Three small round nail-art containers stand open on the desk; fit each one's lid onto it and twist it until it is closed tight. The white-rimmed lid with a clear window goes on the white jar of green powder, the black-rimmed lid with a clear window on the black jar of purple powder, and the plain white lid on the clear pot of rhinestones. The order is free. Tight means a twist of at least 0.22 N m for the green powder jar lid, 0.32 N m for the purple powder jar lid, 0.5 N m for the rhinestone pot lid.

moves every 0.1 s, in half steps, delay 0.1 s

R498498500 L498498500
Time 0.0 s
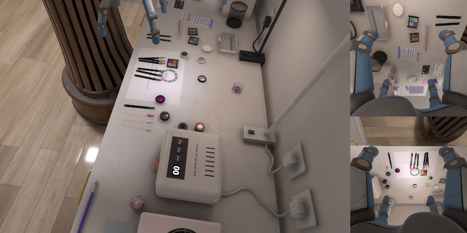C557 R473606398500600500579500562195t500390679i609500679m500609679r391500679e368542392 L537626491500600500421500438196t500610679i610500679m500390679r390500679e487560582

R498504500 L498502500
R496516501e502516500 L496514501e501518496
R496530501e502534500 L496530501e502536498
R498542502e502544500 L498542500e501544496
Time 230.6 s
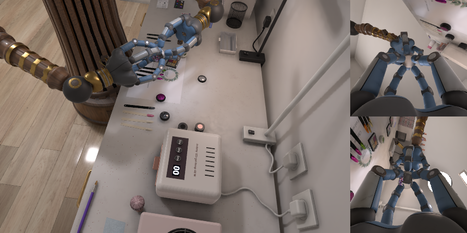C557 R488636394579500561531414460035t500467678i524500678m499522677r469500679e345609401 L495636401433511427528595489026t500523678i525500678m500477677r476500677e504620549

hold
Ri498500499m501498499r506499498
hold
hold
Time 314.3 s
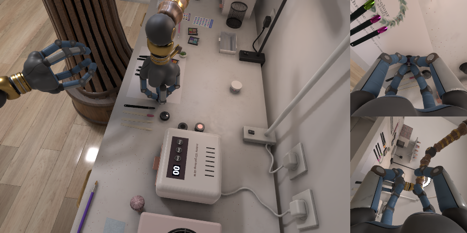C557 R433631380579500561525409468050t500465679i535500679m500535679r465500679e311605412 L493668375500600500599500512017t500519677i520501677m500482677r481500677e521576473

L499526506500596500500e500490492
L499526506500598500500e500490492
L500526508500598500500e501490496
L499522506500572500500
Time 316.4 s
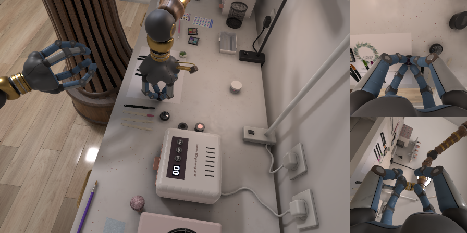C557 R433631380579500561525409468050t500465679i535500679m500535679r465500679e310605413 L493665376500600500559500420016t500518677i520501678m500483677r481500678e525569472

L498498502
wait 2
Rt500503500i497500500m500497500r503500500 L501494504
Rt500503499i496500499m500496499r504500499 L501488506498498502500
Rt500507498i492500497m500491497r508500497 L502484508497494505500
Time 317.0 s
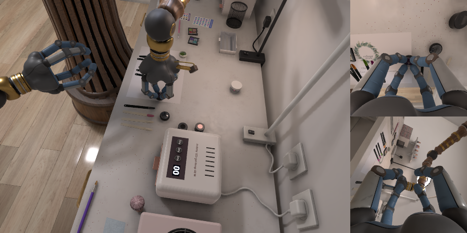C557 R433631380579500561525409468049t500466679i534500679m500535679r466500679e311605413 L493664376500600500559500420016t500518677i520501678m500483677r481500678e526568472

Rt500502499i498500499m500498499r502500499 L502482510495492505500
Rt500499501i501500501m500501501r499500501 L504482511493490508500
L505484513492486512500
L505484515491482514500
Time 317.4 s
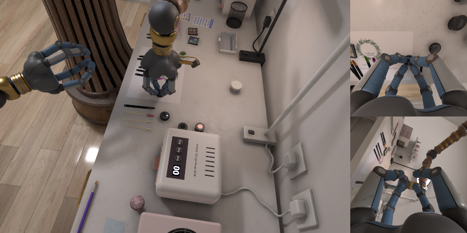C557 R433631380579500561525409468041t500470678i530500678m500530678r470500678e311605413 L493661377496600496564499423016t500518677i520501678m500483677r481500678e529569476

L506484517491482516500e523514542
L506484519490480519500e525518548
L507484521490478521500
L509484523491476524500
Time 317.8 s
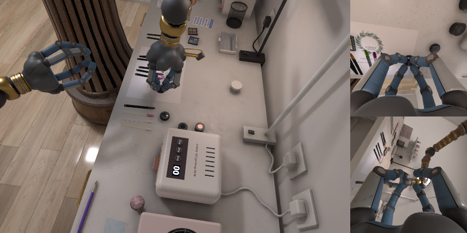C557 R433631380579500561525409468044t500468679i531500679m500531679r469500679e311605413 L494658380486598488574502433016t500518677i520501678m500483677r481500678e535573487

L509482523489476527500
R505500503 L507484523491476526500t500495497i491499495m500508496r509500495
R509500504 L507486521491476526500
R516500507 L507488523492476528500
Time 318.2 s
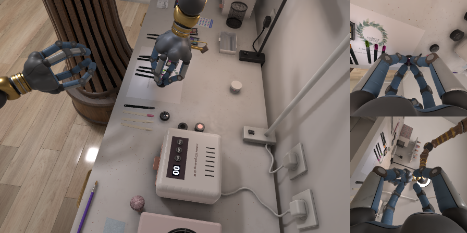C557 R433631380579500561525409468044t500468679i531500679m500531679r469500679e311605413 L495654384471593477584513447016t500518677i520501678m500483677r481500678e539581502

R522500508e514498487 L509486523494478528500t500495498
R528502508498500498500 L509486523494480528500
R533502509 L507486521494480530500
R539502512498500498500 L507488521497480531500
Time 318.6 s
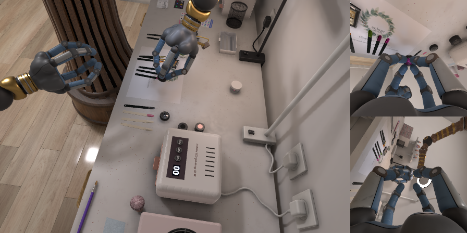C557 R438631380579500562525408468044t500468679i531500679m500531679r469500679e313605411 L496651388457584466588529461016t500518677i520501678m500483677r481500678e537590516

R541502510 L507486521497480531500e481534545
R543502509498500498500 L507488521497482531500e479534543
R541502512 L507488521497484531500e474534538
R542504513498502498500 L507488521497484533500e471534535
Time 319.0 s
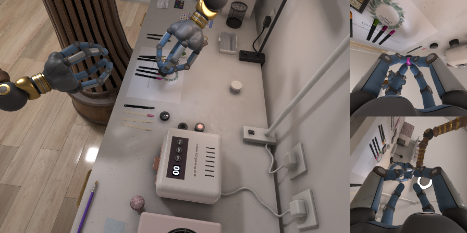C557 R447632382578500562524408470044t500468679i531500679m500531679r469500679e319607409 L497648392445571456583548473016t500518678i520500678m500483677r481501677e533598527

R541504512 L507486521497486533500
R541502512498500498500 L505488522499488533500
R541502512498500498500e527500484 L506488519499488535500
R541502512 L506488519499488535500
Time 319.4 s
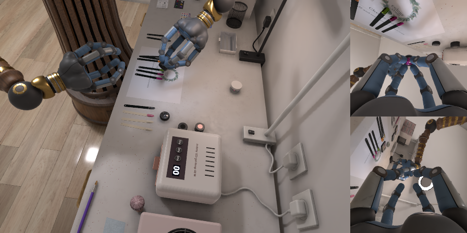C557 R456633385578500562523407471044t500468679i531500679m500531679r469500679e325609408 L498644396434555448571568481016t500518678i520500678m500483677r481501677e526606535

R539502512498502498500 L504488520499490535500
R540502514 L504488520499492535500
R542502513498500498500 L504488520501492535500
R542502513496500499500 L504488520501494535500
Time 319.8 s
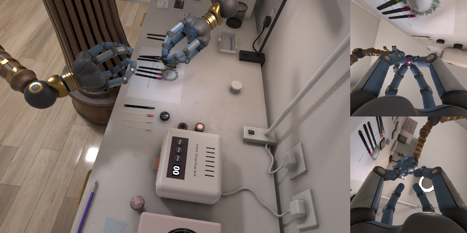C557 R466634387579500562522406472044t500468679i531500679m500531679r469500679e330610407 L499641399427536442552584486016t500518678i520500678m500483677r481501677e518612539

R540502514e527500490 L506486517499494535500
R540502514498502498500e527500490 L503488516500496531500
R538502516e529502494 L503490514500498527500
R539502518498500498500e530504496 L501490512499500525500
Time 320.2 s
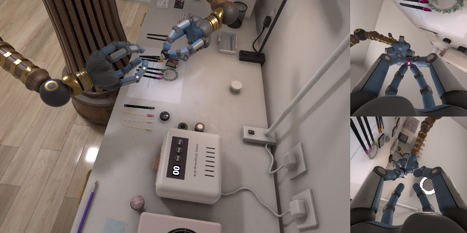C557 R475635390578500562521406474044t500468679i531500679m500531679r469500679e337610405 L501638403423517439530595489016t500518678i520500678m500483677r481501677e512616541

R539502518e530504496 L501492512500500520500
R539500518498502498500e528502496 L500494510501500516500
R537500521497502497500e526502498 L502494508501500514500
R533500521 L499494506498500511500
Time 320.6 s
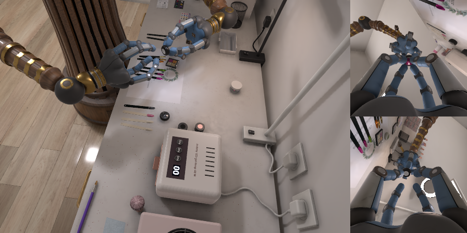C557 R484635393578500562520405475044t500468679i531500679m500531679r469500679e343611404 L501636405422505438514598489016t500518678i520500678m500483677r481501677e509618540

R529500520 L499496504499500506500
R525498519498500500500
R520498516
R513498512
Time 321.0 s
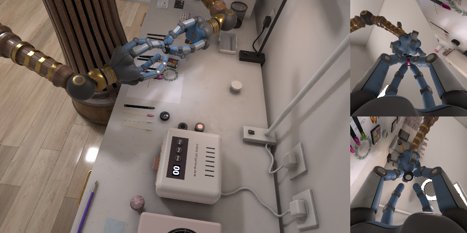C557 R491636397578500562519405477044t500468679i531500679m500531679r469500679e347612404 L501635405421500438509599489016t500518678i520500678m500483677r481501677e508619540

R506498509
hold
hold
hold
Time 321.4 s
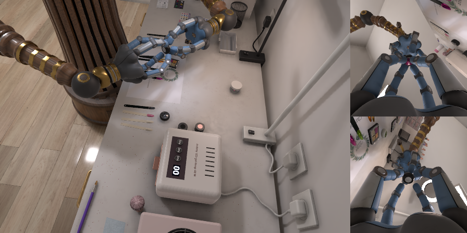C557 R493636399578500562519405477044t500468679i531500679m500531679r469500679e348612405 L501635405421500438509599489016t500518678i520500678m500483677r481501677e508619540

hold
hold
R498498500
hold
hold
R498500500
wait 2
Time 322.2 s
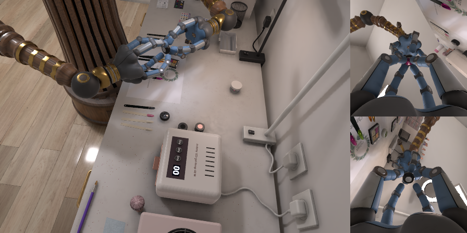C557 R493636399579500562519405477044t500468679i531500679m500531679r469500679e348612405 L501635405421500438509599489016t500518678i520500678m500483677r481501677e508619540

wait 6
Rt500504500i497500500m500497500r503500500
Rt500510500i491500500m500491500r509500500
R500498502t500513500i488500500m500488500r512500500
Rt500502499i498500499m500498499r502500499
R498498502t500504497i494500497m500494497r506500497
